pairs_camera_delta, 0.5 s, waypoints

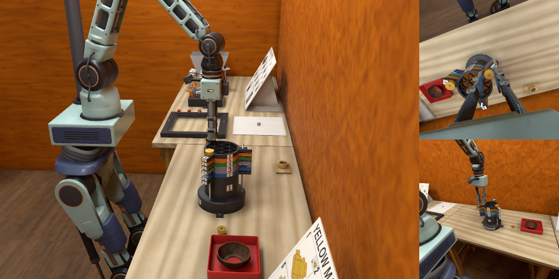R 9 -24 1324, 1 92 39, 13 -39 91, 26. Base. Camera 718, -1 -92 -39

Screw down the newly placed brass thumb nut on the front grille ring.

position x=+0 y=-2 z=-1 rotation rx=-0.1 ry=-15.8 rz=-6.8 grip=+15
